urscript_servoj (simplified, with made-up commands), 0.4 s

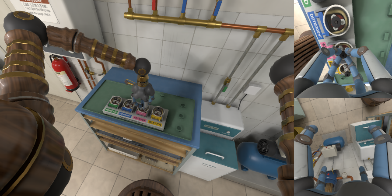R joints 1 96 83 95 -96 -96 -130, 516 -705 259, 0 0 -100, 84 54 0, 195, tips 0 -110 179, 109 0 179, 0 109 179, -109 0 179. L joints 49 106 -110 123 -87 65 106, 565 200 95, 0 0 -100, 82 57 0, 21, tips 0 22 179, 20 0 180, 0 -18 180, -20 1 179. Torso joints 348. Base. Camera 112 24 710, 63 21 -75, 32 -95 0
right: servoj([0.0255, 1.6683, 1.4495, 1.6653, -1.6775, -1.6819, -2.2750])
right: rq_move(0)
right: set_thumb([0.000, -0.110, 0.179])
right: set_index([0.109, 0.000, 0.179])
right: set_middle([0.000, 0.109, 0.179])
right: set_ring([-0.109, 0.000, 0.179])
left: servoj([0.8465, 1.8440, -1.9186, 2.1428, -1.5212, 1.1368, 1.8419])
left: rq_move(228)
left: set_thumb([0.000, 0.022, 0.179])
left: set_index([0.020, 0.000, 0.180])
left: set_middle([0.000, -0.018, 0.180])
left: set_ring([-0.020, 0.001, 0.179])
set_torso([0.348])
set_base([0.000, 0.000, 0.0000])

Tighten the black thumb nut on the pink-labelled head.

left: servoj([0.8524, 1.8294, -1.9092, 2.1434, -1.5310, 1.1502, 1.0608])
left: rq_move(252)
left: set_thumb([0.000, 0.002, 0.168])
left: set_index([-0.007, 0.001, 0.162])
left: set_middle([0.001, 0.008, 0.162])
left: set_ring([0.005, 0.000, 0.163])
set_base([0.000, 0.000, -0.0002])
